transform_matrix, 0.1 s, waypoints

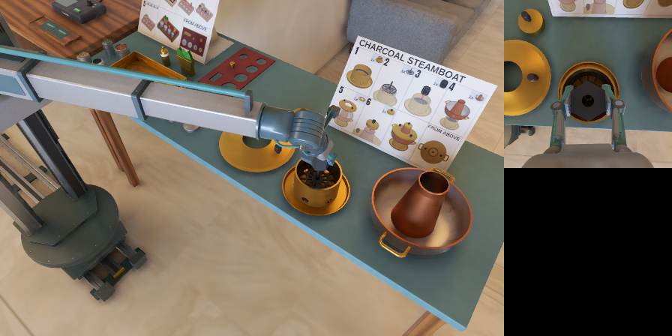R 981 481 154, -3 51 -86, 100 7 1, 47. Base. Camera 1271 -148 936, -41 48 -78, 78 63 -3
matrix: -0.064 0.997 -0.032 0.981 0.859 0.071 0.507 0.481 0.508 0.005 -0.862 0.154; gripper: 0.047
base: 0.000 0.000 0.000

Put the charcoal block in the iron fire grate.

matrix: -0.060 0.997 -0.038 0.981 0.858 0.071 0.509 0.481 0.510 -0.002 -0.860 0.118; gripper: 0.030
